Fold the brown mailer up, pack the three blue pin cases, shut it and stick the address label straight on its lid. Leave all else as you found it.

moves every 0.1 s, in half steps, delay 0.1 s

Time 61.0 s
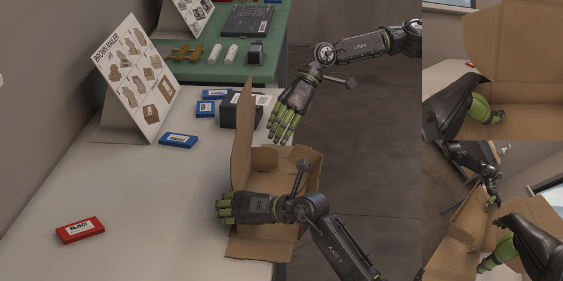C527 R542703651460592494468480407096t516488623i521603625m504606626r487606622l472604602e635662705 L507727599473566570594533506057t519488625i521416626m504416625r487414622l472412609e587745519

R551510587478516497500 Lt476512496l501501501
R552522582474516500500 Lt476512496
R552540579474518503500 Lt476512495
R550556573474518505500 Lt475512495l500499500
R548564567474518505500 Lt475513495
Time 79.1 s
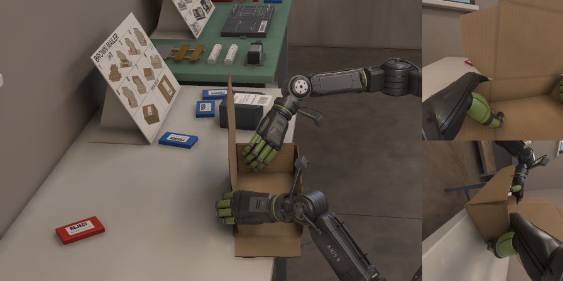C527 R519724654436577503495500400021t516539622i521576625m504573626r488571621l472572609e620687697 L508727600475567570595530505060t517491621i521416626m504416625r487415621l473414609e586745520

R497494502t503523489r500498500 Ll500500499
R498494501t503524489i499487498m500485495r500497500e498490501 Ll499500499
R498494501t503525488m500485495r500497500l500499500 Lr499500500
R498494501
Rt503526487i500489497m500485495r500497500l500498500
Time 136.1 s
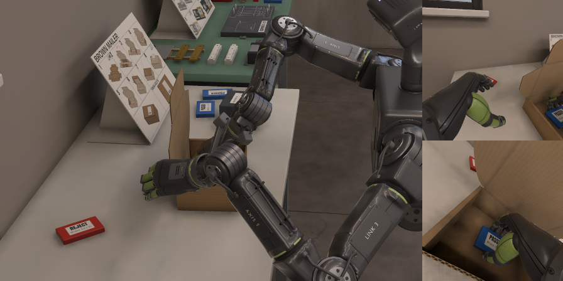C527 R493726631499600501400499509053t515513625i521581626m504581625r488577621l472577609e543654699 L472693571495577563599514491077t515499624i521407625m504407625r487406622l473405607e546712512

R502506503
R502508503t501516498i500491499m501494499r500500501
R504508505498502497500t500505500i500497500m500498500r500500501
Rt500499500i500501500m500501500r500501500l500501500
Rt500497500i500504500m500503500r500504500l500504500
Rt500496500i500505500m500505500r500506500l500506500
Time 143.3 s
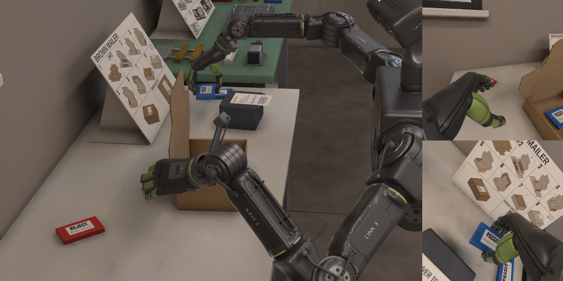C527 R487713750500600500400500502053t516513625i521580625m504580625r487581621l473577609e587667746 L472693571495578563599514491077t515499624i521407625m504407625r487406622l473405607e546713512

R504454486
R506422469
R510434439501502502500t499521497
R516474411
R518492397e507484499
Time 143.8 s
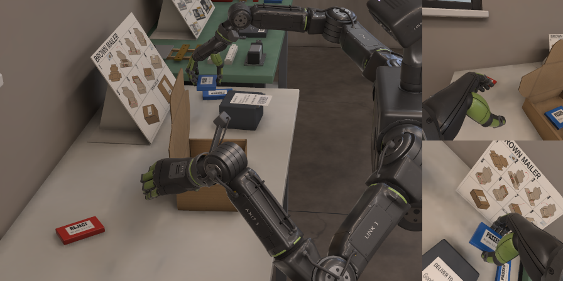C527 R488702740500600500400500503053t515512625i521580625m504580625r487581621l473576609e588664746 L472693571495577563599514491077t515499624i521407625m504407625r487406622l473405607e546713512

R519496395500502500500e499482496
R521496394e492484493
R521496394e484484490
R518494397500502500500e476482486
R519496395e470478481
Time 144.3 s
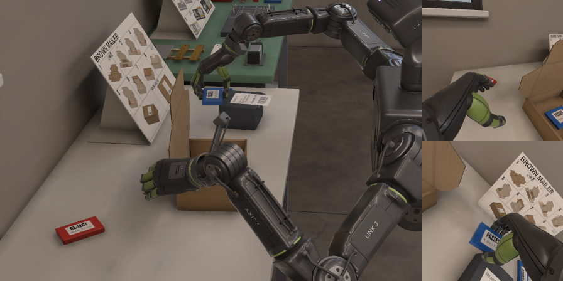C527 R493702712500600501400499504053t515512625i521580625m504580625r487581621l473576609e587660745 L472693571495577563599514491077t515499624i521407625m504407625r487406622l473405607e546713512

R519496395e467474478
R518494397497502500500e462472471
R512496396e453472463
R507496395500502500500e444472455
R499496396e439468446
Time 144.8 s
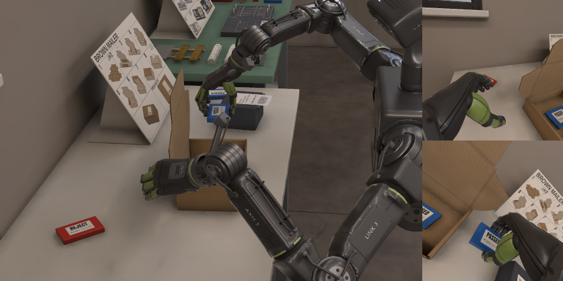C527 R497702683500600500400500506053t515512625i521580625m504580625r487581621l473576609e577653738 L472693571495577563599514491077t515499624i521407625m504407625r487406622l473405607e546713512

R495496397500502500500
R494496395
R495496397498502501500
R495494397498502501500e445478421
R495498400e449482416
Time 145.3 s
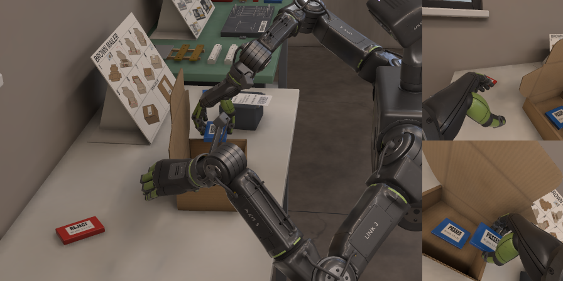C527 R495702654500600500400500508053t515512625i521580625m504580625r487581621l473576609e560646721 L472693571495577563599514491077t515499624i521407625m504407625r487406622l473405607e546713512

R495514407500502500500e454492419
R498536423t499521497
R500566454
R502586486
R502576503
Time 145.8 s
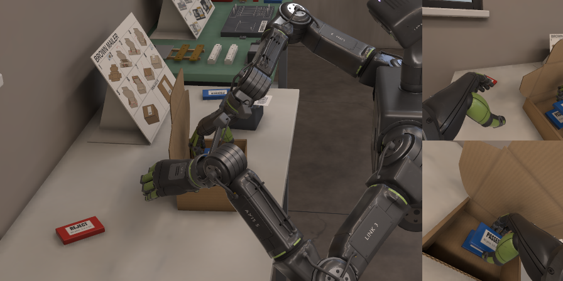C527 R493711634500600500400500509053t515512625i521580625m504580625r487581621l473576609e548647702 L472693570495577563599514491077t515499624i521407625m504407625r487406622l473405607e546713512

R502550503e488522494
R504522502
hold
hold
hold
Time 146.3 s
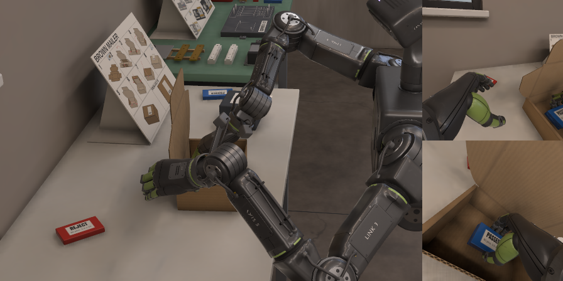C527 R494724634500600500400500509053t514512625i521580625m504580625r487581621l473576609e545652702 L472693571495577563599514491077t515499624i521407625m504407625r487406622l473405607e546712512

R501496502
hold
R501496502
hold
hold
R502496503
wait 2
R501498502t500511499i500495500m500496499r500499500
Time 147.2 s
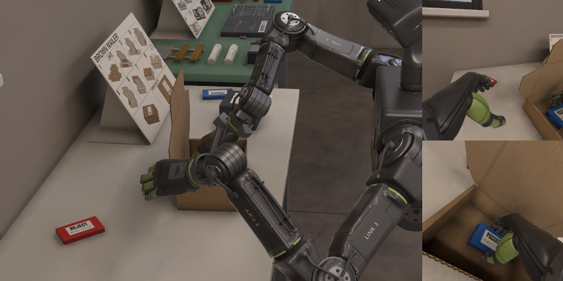C527 R493724635500600500400500509053t514512625i521580625m504580625r487581621l473576609e545653702 L472693571495577563599514491077t515499624i521407625m504407625r487406622l473405607e546712512

Rt501500500i500499500m500499500r500499500
Rt500498500i500502500m500502500r500502500l500502500
Rt500496500i500504500m500504500r500505500l500505500
Rt500491500i500511500m500511500r500511500l500513500
Rt500489500i500511500m500511500r500510500l500516498
